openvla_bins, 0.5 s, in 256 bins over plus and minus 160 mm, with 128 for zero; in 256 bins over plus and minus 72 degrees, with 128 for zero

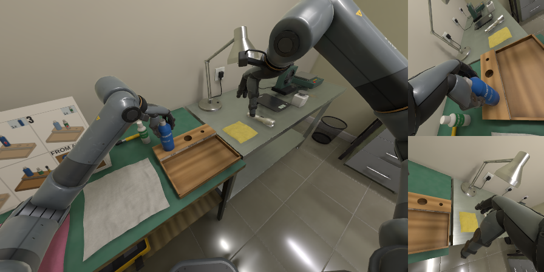R 141 -110 445, 0 73 68, -6 -68 73, 96, tips 17 -13 122, 29 106 123, 6 107 125, -18 107 121. L -159 -23 542, 0 72 69, -55 58 -60, 44, tips 17 -18 124, 26 -78 125, 6 -79 125, -15 -72 121. Camera 498, 0 -73 -68

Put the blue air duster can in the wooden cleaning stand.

128 128 128 128 128 128 255 128 128 128 128 128 128 128 128 128 128 128 128 128 135 135 128 128 128 76 128 127 127 128 129 128 128 128 128 128 128 128
